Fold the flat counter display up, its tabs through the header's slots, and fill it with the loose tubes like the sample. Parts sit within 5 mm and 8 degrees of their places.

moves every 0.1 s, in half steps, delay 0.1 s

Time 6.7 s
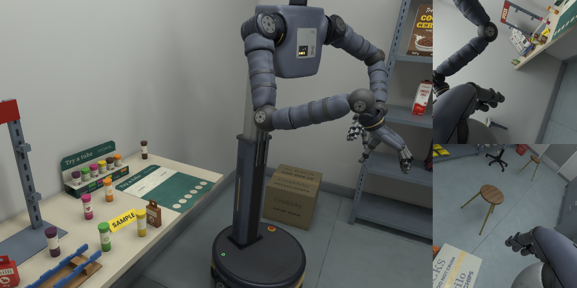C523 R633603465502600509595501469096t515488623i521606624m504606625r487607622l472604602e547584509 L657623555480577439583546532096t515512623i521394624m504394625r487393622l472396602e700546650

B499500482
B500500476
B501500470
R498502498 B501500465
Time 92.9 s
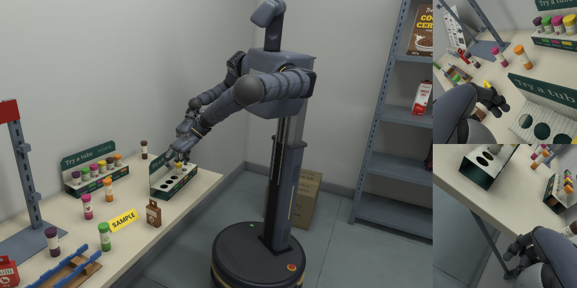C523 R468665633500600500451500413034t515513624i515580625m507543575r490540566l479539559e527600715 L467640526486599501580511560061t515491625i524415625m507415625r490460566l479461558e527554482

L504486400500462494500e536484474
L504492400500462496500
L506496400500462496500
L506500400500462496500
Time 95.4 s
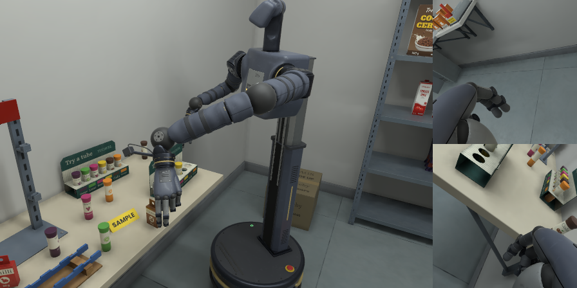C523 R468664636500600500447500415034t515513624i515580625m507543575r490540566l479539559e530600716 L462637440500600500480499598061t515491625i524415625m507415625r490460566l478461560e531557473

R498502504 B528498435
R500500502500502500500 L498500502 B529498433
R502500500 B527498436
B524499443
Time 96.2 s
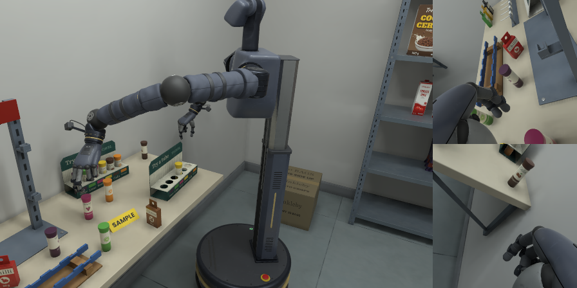C523 R466665665500600500421500439034t515513624i515580625m507543575r490540566l479539559e552600718 L393638483500600500515500599061t515491625i524415625m507415625r490460566l478461560e470558490

R502498496 L506498494
R502498496500498500500
hold
R496500502500500500500
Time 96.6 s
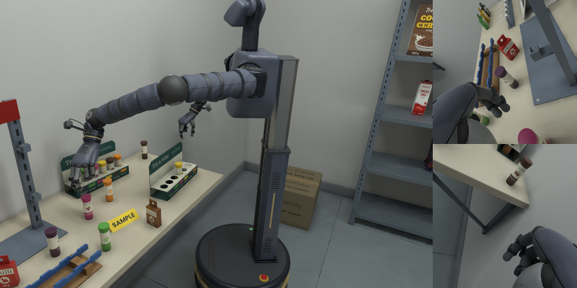C523 R466665665500600500421500439034t515513624i515580625m507543575r490540566l479539559e552600718 L393638483500600500516500599061t515491625i524415625m507415625r490460566l478461560e469557490

R498500502
hold
hold
hold
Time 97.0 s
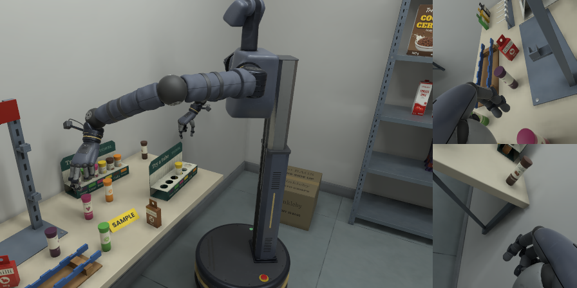C523 R466665665500600500421500439034t515513624i515580625m507543575r490540566l479539559e552600718 L392638483500600500516500599061t515491625i524415625m507415625r490460566l478461560e469557490

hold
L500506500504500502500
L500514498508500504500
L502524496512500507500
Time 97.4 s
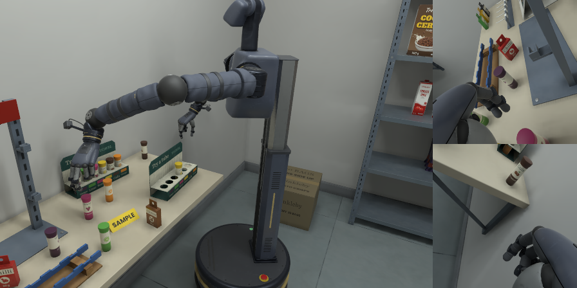C523 R466665665500600500421500439034t515513624i515580625m507543575r490540566l479539559e552600718 L392638484499600501516499599061t515491625i524415625m507415625r490460566l478461560e469558489

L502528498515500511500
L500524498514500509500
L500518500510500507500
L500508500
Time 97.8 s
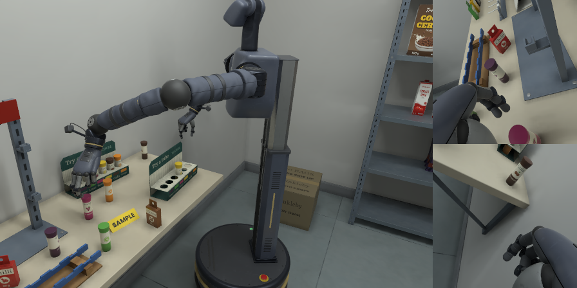C523 R466665665500600500421500439034t515513624i515580625m507543575r490540566l479539559e552600718 L393644483494599511516490598061t515491625i524415625m507415625r490460566l478461560e472560486

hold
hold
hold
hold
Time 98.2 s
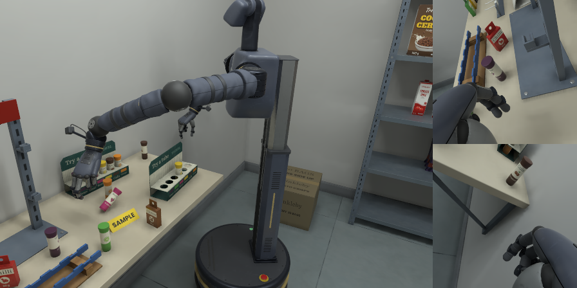C523 R466665665500600500421500439034t515513624i515580625m507543575r490540566l479539559e552600718 L392645483492599513516488598061t515491625i524415625m507415625r490460566l478461560e472561485

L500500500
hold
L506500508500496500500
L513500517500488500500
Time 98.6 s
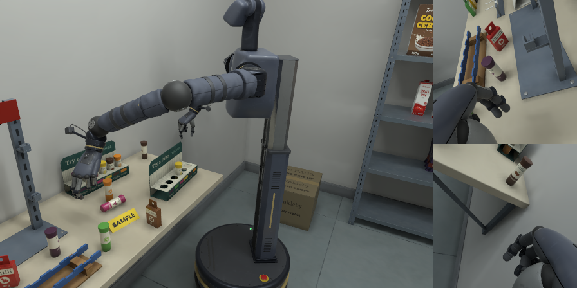C523 R466665665500600500421500439034t515513624i515580625m507543575r490540566l479539559e552600718 L392645483492599513516488598061t515491625i524415625m507415625r490460566l478461560e472561485

L522498533500476498500
L533498550500462498500
L545498563500452498500
L550498571500446496500
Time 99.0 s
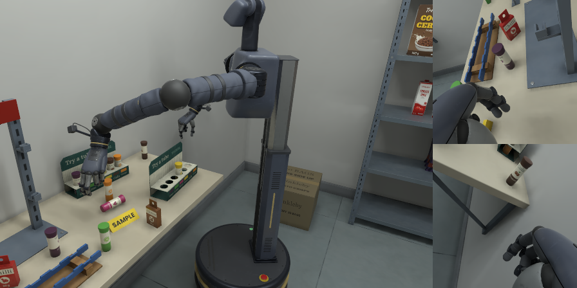C523 R466665665500600500421500439034t515513624i515580625m507543575r490540566l479539559e552600718 L397645490490599511498488599061t515491625i524415625m507415625r490460566l478461560e471560487

L552496573500444494500
L552498575500444494500
L552498577502442496500
L550498577502442496500
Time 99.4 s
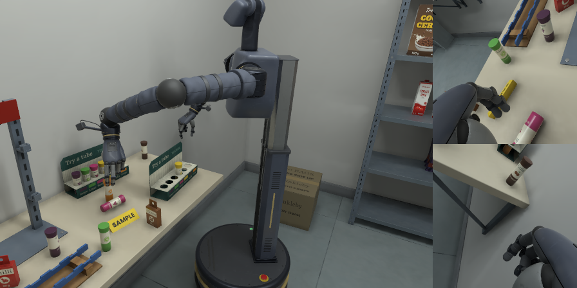C523 R466665665500600500421500439034t515513624i515580625m507543575r490540566l479539559e552600718 L408644506489599507458489590061t515491625i524415625m507415625r490460566l478461560e467561492

L546498579502442496500
L539498582502442496500e482510531
L533500584504442496500e482508533
L527498586504442496500e484514531
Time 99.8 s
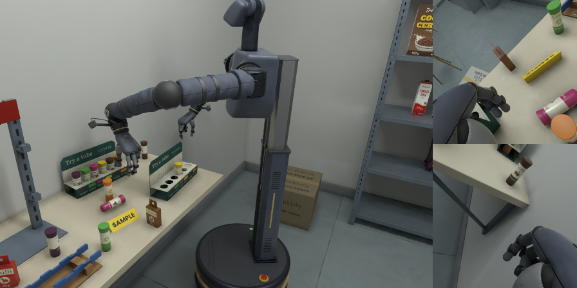C523 R466665665500600500421500439034t515513624i515580625m507543575r490540566l479539559e552600718 L418643523488599503423489563061t515491625i524415625m507415625r490460566l478461560e464563498

L523498587504442496500
L521498589504444498500
L515496589504444498500
L513498589504442498500
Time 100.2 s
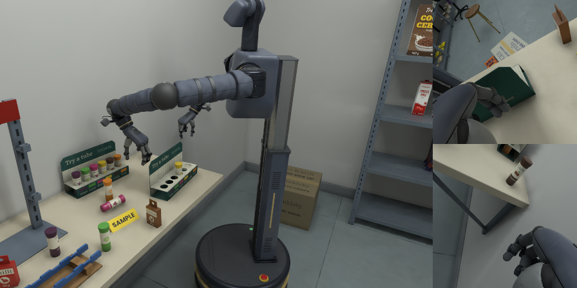C523 R466665665500600500421500439034t515513624i515580625m507543575r490540566l479539559e552600718 L424643542489599500403490524061t515491625i524415625m507415625r490460566l478461560e461567504

L509498589504442500500
L505498588504444500500
L499496588504444500500
L495498588504442500500
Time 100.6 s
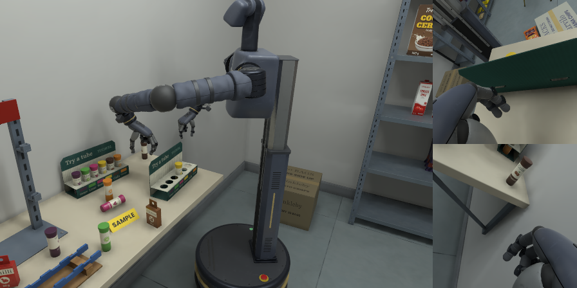C523 R466665665500600500421500439034t515513624i515580625m507543575r490540566l479539559e552600718 L426642562490600498402490481061t515491625i524415625m507415625r490460566l478461560e459570510

L489498588504442502500
L483498587504444502500
L479496587504444502500
L477498587504442504500
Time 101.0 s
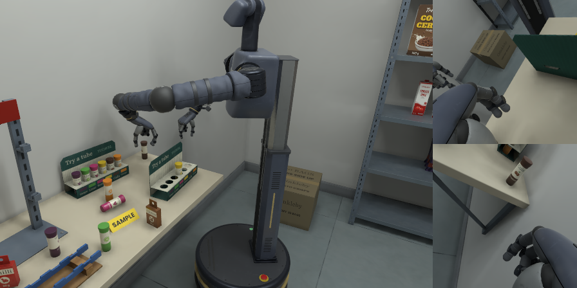C523 R466665665500600500421500439034t515513624i515580625m507543575r490540566l479539559e552600718 L424642581491600496420491441061t515491625i524415625m507415625r490460566l478461560e457572516

L479500587504444504500
L479500583504446504500
L482506569504452504500
L487512555502464504500
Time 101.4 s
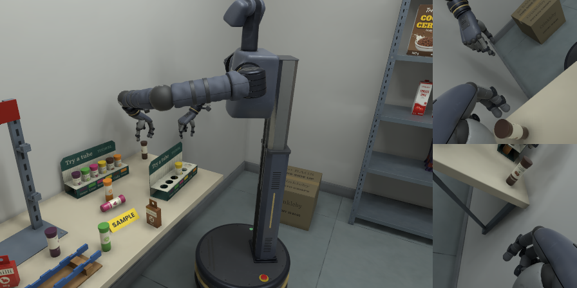C523 R466665665500600500421500439034t515513624i515580625m507543575r490540566l479539559e552600718 L419641601492600495452491413061t515491625i524415625m507415625r490460566l478461560e456573524

L492514534502478502500
L495514516500488502500
L498510504500496502500
L498504500
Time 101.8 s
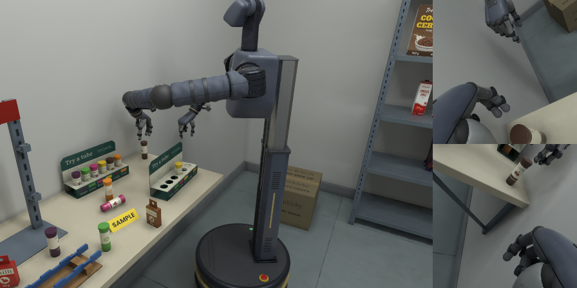C523 R466665665500600500421500439034t515513624i515580625m507543575r490540566l479539559e552600718 L417644609492599494470492405061t515491625i524415625m507415625r490460566l478461560e455573528

hold
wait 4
L500500498
hold
hold
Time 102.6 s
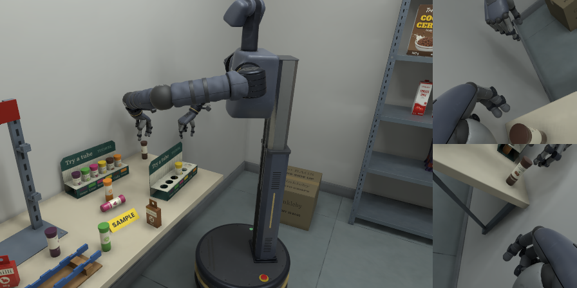C523 R466665665500600500421500439034t515513624i515580625m507543575r490540566l479539559e552600718 L417645609491599494470492405061t515491625i524415625m507415625r490460566l478461560e455574528

L500506498500498500500t500499500i500502500m500502500
L500516498500496500500t500496500i500505500m500505500
L500526498i500505500
L498530500500498500500t500496500i500505500m500505500
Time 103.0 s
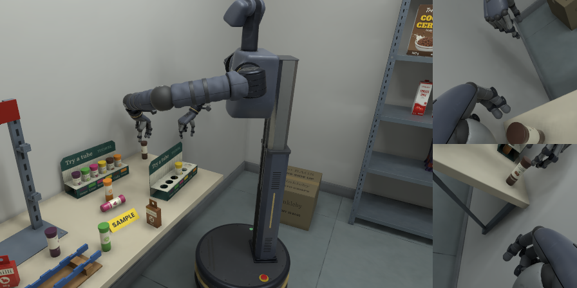C523 R466665665500600500421500439034t515513624i515580625m507543575r490540566l479539559e552600718 L417647609491599494472492404056t515489625i524419625m507419625r490460566l478461560e455574528

L500526500t500496500i500505500m500505500
L500520500t500496500i500505500m500505500
Lt500496500i500504500m500505500
Lt500496500i500505500m500505500
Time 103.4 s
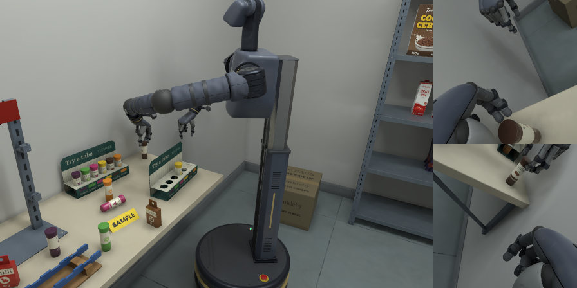C523 R466665665500600500421500439034t515513624i515580625m507543575r490540566l479539559e552600718 L417652609491599494472491404045t515485625i524425625m507425625r490460566l478461560e456578529

Lt500495500i500504500m500505500
Lt500495500i500504500m500505500
Lt500495500i500504500m500505500
Lt500495500i500504500m500505500
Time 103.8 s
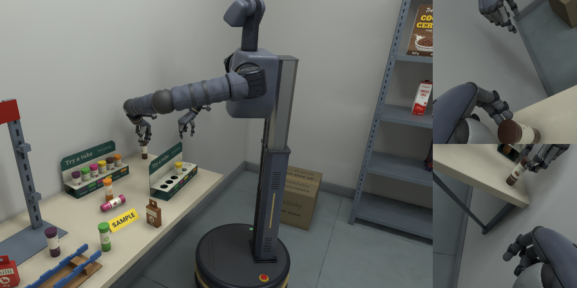C523 R466665665500600500421500439034t515513624i515580625m507543575r490540566l479539559e552600718 L417652609491599494472491404034t515479625i524430625m507431625r490460566l478461560e456578529

Lt500495500i500504500m500505500
Lt500499500i500504500m499500500
L500494498t500497499i500501500m500501499
L500486498t500492498i500501499m500503498r500500499l501500499
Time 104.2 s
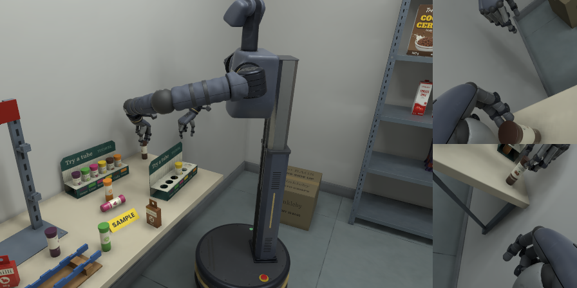C523 R466665665500600500421500439034t515513624i515580625m507543575r490540566l479539559e552600718 L417652609491599494472491404029t515478625i524433625m506433626r490460566l478461560e456578529

L500474500t501487497i499503499m500506498r500500497l501500497
L500468500t501487497i499505499
L500472500m500507498r500500497l501499497
L502480500r500500497l501499497
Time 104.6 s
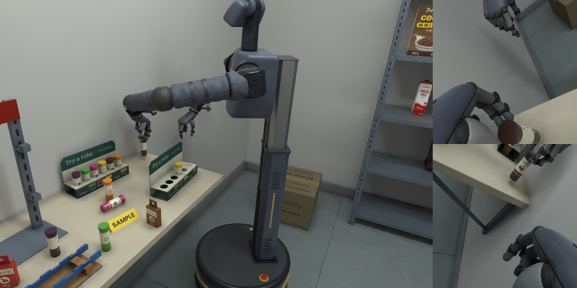C523 R466665665500600500421500439034t515513624i515580625m507543575r490540566l479539559e552600718 L417647608491599494472491404027t515475624i524433625m506434625r490460563l479461557e455575528

hold
L498496500r500500497l500500498
hold
Lr500499497l500500498
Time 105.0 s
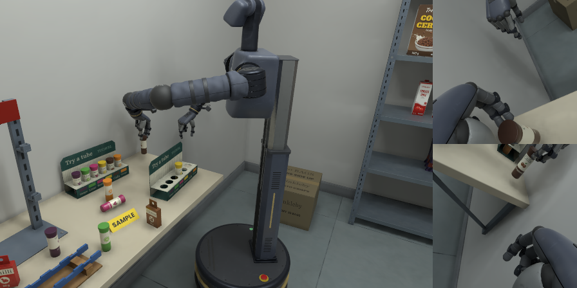C523 R466665665500600500421500439034t515513624i515580625m507543575r490540566l479539559e552600718 L417645608491599494472492404027t515475624i524433625m507434625r490460560l479460554e455573527

L502498500
L502492500
L500482498r500499498l500499499
L502460496502504500500
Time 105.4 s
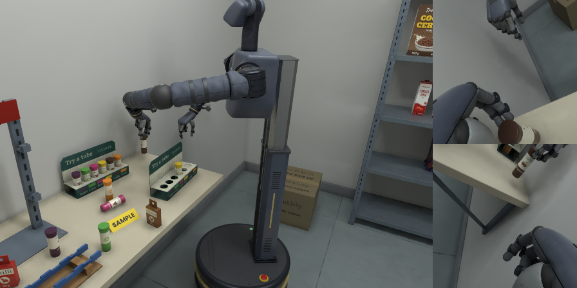C523 R466665665500600500421500439034t515513624i515580625m507543575r490540566l479539559e552600718 L417644609491599494472491404027t515475624i524433625m507434625r490459558l479460552e455573527

L506440494500510500500
L511420491500516500500r500498499l500499499
L515406489500520498500
L517398485500524498500
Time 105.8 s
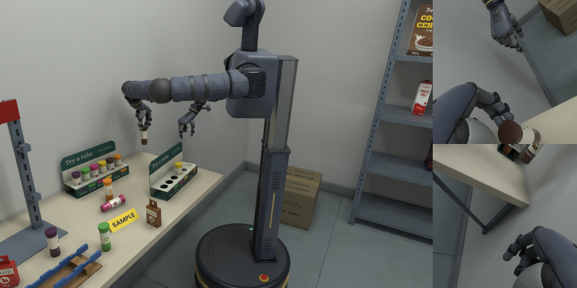C523 R466665665500600500421500439034t515513624i515580625m507543575r490540566l479539559e552600718 L419629607491599495464492407027t515475624i524433625m507434625r490458556l478459551e455567525

L519396483500526498500
L523404479500526498500
L529416476498526500500e507450482
L542436462498526500500
